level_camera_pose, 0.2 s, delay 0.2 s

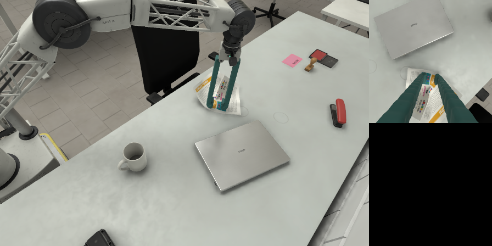R 186 753 702, 0 100 0, -99 0 12, 37. Camera 1535, 3 79 61, 100 -4 0
R546688426500600500401500512037

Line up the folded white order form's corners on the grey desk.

R547688425492600501401492512038
